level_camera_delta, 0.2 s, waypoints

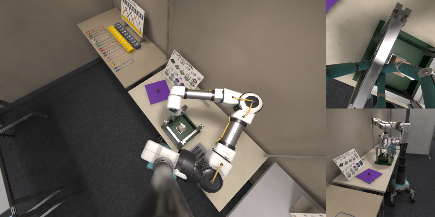R 101 879 285, 15 98 10, 56 0 -83, 10, tips 0 -24 199, 6 2 197, -3 3 198. Base. Head 24 69. Camera 1994, 0 93 36, 100 0 0

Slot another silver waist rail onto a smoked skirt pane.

R501524500501500500504t500526492i488485493m515477489 B500500500
